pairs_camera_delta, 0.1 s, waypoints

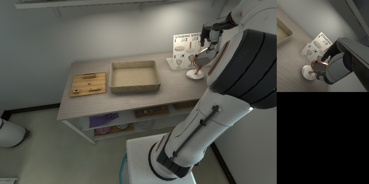R 403 -272 684, 17 53 83, -19 -81 55, 23, tips 21 35 177, 22 98 178, 9 61 105, -14 57 94, -30 56 84. Base. Camera 1526, 0 -60 -80

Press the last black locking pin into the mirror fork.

done
